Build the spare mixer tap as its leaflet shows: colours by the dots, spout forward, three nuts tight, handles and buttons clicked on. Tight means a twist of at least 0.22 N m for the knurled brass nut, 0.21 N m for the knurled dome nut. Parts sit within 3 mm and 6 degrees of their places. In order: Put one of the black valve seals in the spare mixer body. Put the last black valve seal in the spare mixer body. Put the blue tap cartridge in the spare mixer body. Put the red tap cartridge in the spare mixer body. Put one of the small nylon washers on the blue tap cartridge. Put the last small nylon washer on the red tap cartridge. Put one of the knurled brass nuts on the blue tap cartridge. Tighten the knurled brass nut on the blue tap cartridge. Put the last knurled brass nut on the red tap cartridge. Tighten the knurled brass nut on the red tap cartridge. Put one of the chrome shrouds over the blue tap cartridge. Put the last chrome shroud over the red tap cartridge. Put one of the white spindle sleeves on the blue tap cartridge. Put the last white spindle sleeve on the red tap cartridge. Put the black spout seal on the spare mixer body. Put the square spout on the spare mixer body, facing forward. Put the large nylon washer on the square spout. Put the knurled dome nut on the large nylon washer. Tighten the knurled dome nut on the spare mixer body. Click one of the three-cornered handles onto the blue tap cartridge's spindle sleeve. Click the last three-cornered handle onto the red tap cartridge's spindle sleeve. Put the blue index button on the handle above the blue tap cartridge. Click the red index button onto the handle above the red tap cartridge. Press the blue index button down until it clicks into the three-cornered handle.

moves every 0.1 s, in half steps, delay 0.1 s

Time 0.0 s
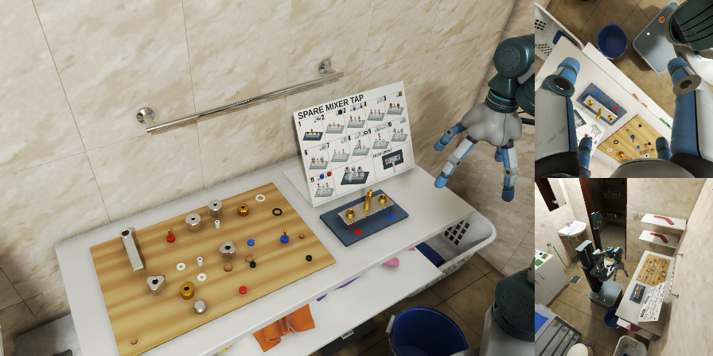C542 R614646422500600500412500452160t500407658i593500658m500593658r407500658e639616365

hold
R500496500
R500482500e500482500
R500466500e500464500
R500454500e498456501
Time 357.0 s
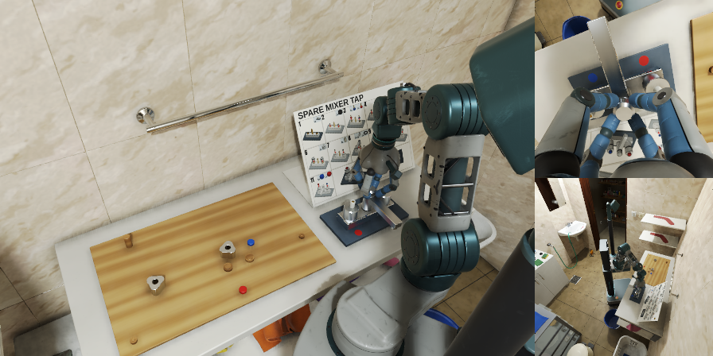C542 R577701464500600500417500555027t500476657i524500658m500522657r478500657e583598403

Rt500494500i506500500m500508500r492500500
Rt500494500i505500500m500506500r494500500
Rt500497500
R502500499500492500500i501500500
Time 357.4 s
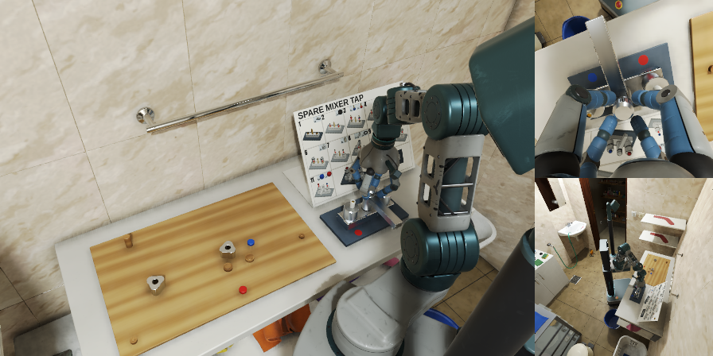C542 R576701464500600500417500556041t500470658i530500658m500529657r471500657e583597403

R502500499500458500500
R499500498500420500500
R499500498500400500500
R500500500500402500500
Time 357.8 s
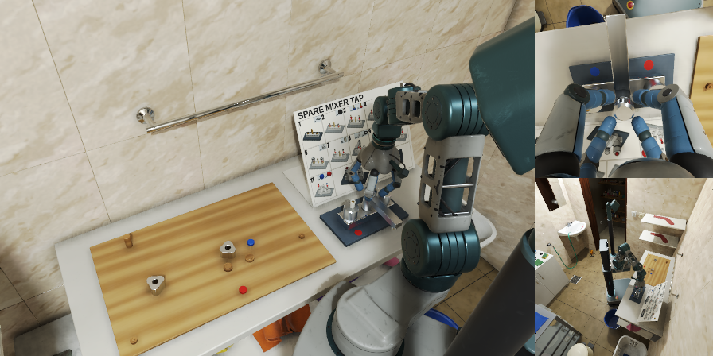C542 R576701463500600500404500528042t500469658i531500658m500530657r470500657e584598403

R500500500500438500500
hold
hold
R500498500500500500500
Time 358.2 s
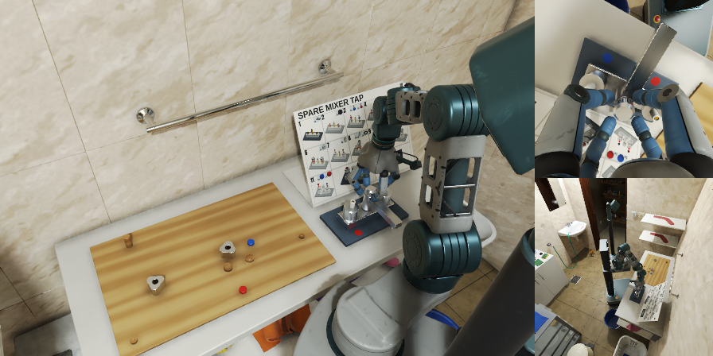C542 R576701463500600500402500482042t500469658i531500658m500530657r470500657e584598403

hold
R500500500
Rt500505500i494500500m500495500r504500500
hold
Rt500505500i494500499m500495500r504500500
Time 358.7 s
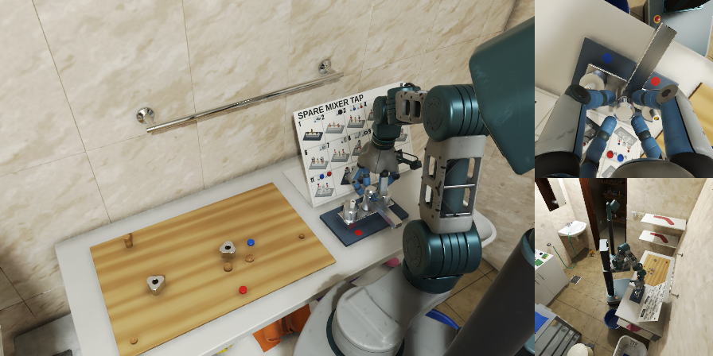C542 R576701463500600500402500482038t500472658i528500658m500528657r471500657e584598403

Rt500505500i494500499m500495500r504500500
Rt500505500i494500500m500495500r504500500
Rt500500499i499500500m500495500r504500500
Rt500499499i500500499m500500499r504500500
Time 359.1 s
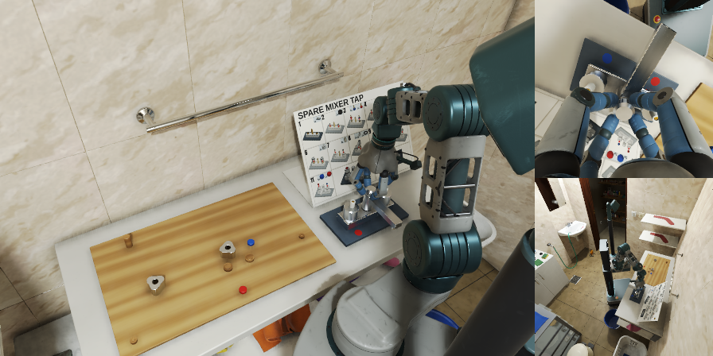C542 R576701463500600500402500482029t500475658i524500659m500524658r476500657e584598403

Rt500506498i492500497m500494497r505500498
R500500500500506500500t500514495i480500491m500484492r515500493
R500500500500532500500t500517493i475500488m500478489r520500489
R500500500500560500500t500515493
R498498501502574499500e502502496
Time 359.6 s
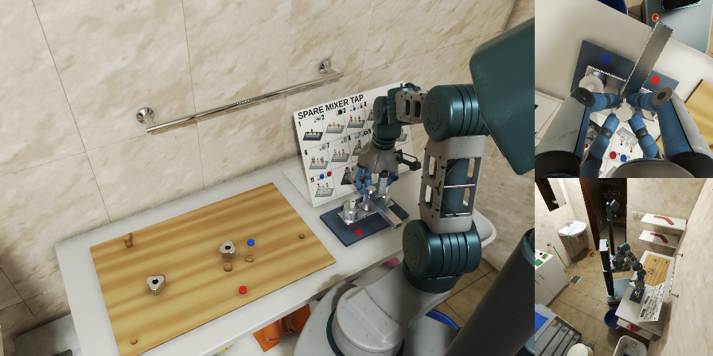C542 R577701463500600500400500492026t500478657i523500658m500522657r478500657e584598403

R498498501502576499500t500516492i475500487m500476487r522500488
R500498500501564502500t500518491i472500484m500474485r524500486
R500498503500548500500t500520490i470500482m500471483r528500484
R498498501500532500500
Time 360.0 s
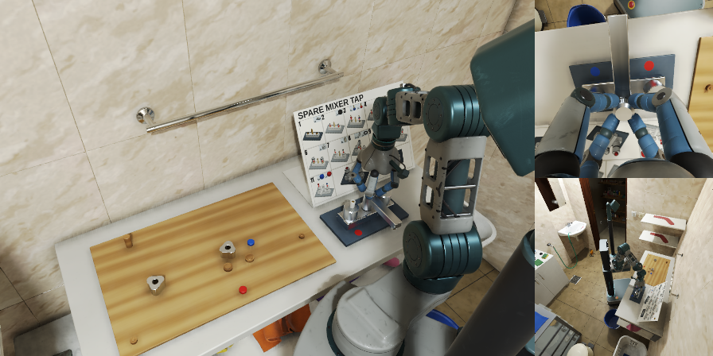C542 R577701463500600500409500541025t500478657i522500658m500522657r478500657e584598402

R498498501500520500500
R500498500500512500500
hold
hold
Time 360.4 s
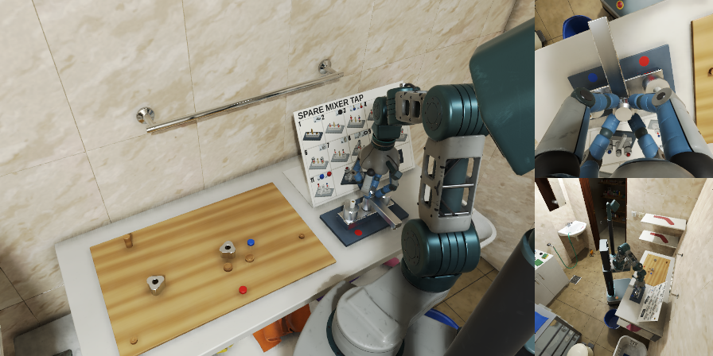C542 R576701463500600500416500554025t500478657i522500657m500521657r478500657e583598403

hold
hold
R498496501
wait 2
Rt500510496i484500493m500485493r514500493
Rt500501500i499500500m500501500r499500500
Rt500498500i502500500m500502500r498500500
R500496500t500496500i504500500m500504500r496500500
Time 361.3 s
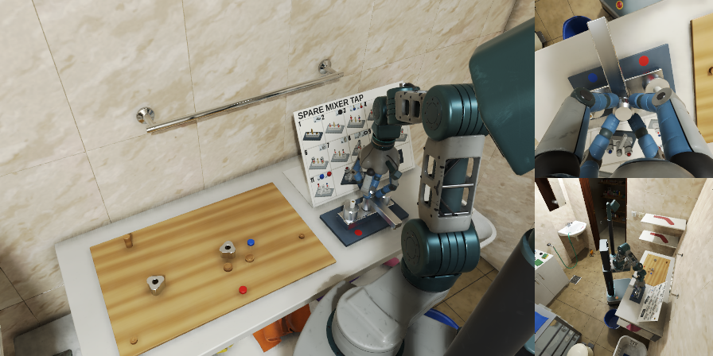C542 R576701463500600500416500555028t500476658i523500658m500523657r477500657e583598403

Rt500494499i507500499m500507500r494500500
Rt500494499i507500499r494500500
Rt500497500i504500500
Ri501500500
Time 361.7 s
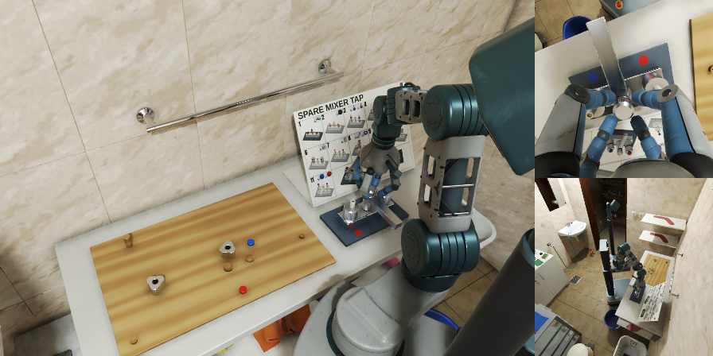C542 R576700464500600500417500556041t500470657i530500657m500529657r471500657e583598402

R500500500500476500500
R500500500500436500500
R500500500500408500500
R500500500500398500500
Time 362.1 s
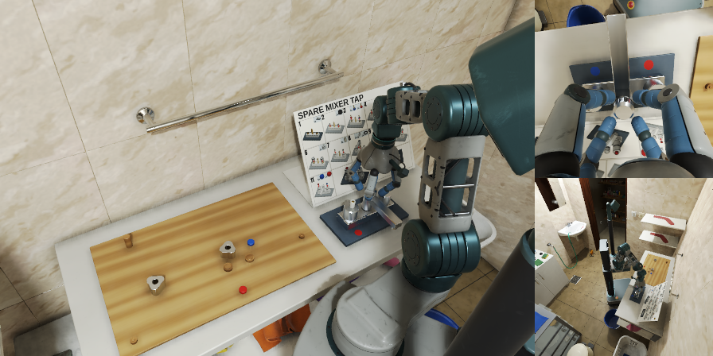C542 R576700464500600500404500528042t500469657i531500657m500530657r470500657e584598402

R500500500500418500500
R500500500500458500500
hold
hold
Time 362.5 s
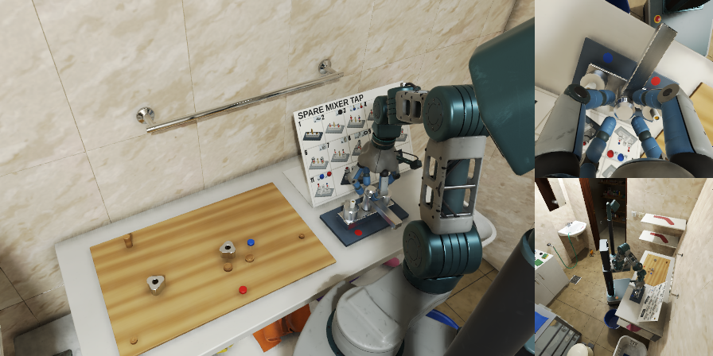C542 R576700464500600500402500481042t500469657i531500657m500530657r470500657e584598402

hold
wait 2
R499502498
hold
hold
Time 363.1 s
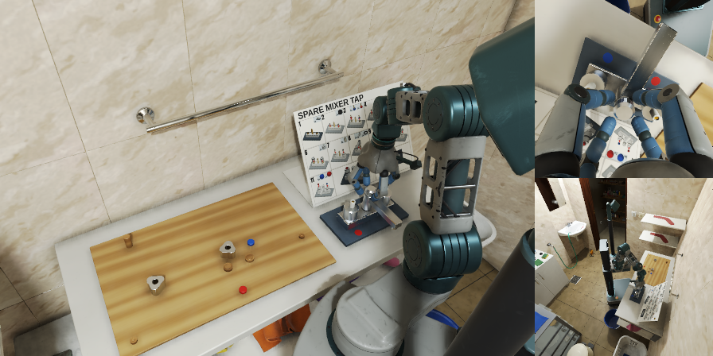C542 R576701463500600500402500482042t500469657i531500657m500530657r470500657e584598402

hold
Rt500505500i495500500m500495500r504500500
hold
Rt500505500i495500500m500495500
Rt500505500i495500500m500495500r504500500
Rt500505500i495500500m500495500
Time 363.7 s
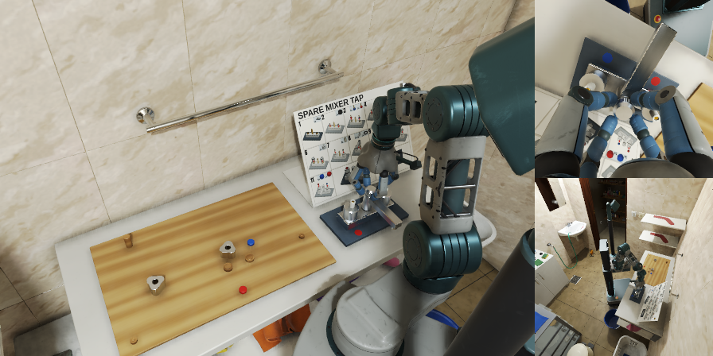C542 R576701463500600500402500482033t500474657i526500657m500526657r473500657e584598402

R500500500t500499500i500500499m500495500r504500501
Ri501500500m500500499r504500501
Rt500499499m500501499r504500500
R500500500500518500500t500507498i492500497m500493497r505500497
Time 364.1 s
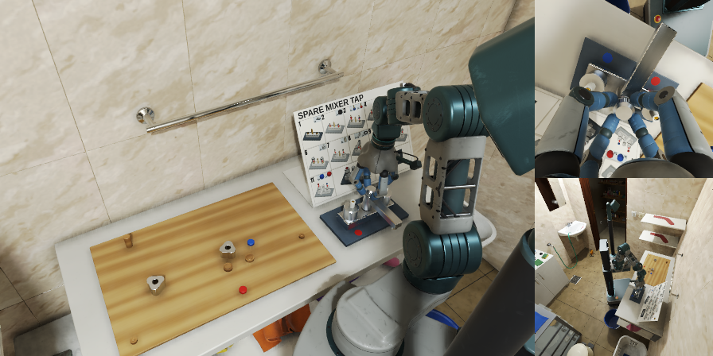C542 R576701463500600500402500482031t500474658i526500658m500524658r477500658e584598402

R500500500500548500500t500514495i481500492m500481492r516500492
R500500500500570500500t500517493i476500488m500475488r522500488
R500500500500578500500t500514493i479500489m500478489r520500489
R500498500500570500500t500516492i477500488m500476487r523500487e502502499
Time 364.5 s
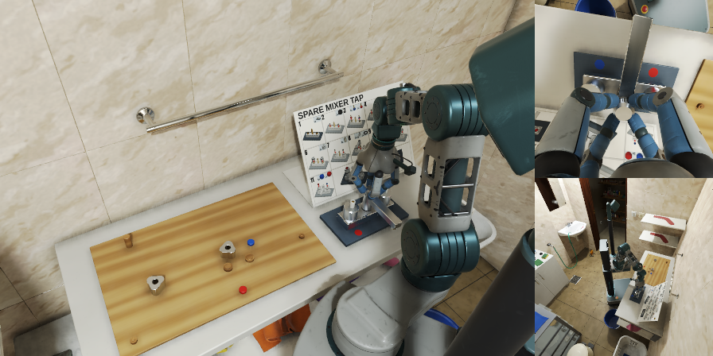C542 R576701463500600500402500518025t500477657i523500657m500521657r479500657e583598403

R500498500500556500500t500518491i475500486m500473485r525500486
R500498497500538500500t500521489i471500484m500472484r526500485
R499498498500526500500
R500498500500516500500m500471483r527500484
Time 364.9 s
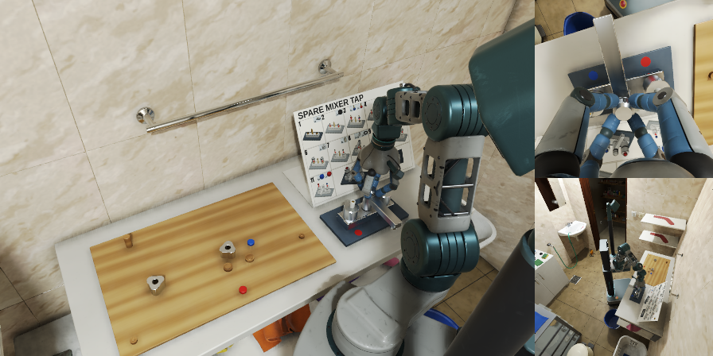C542 R576701464500600500414500551025t500477657i523500657m500521657r479500657e583598402

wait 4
R499496498
hold
hold
Rt500510495i485500493m500485492r514500493
Rt500499500i501500500m500501500r501500500
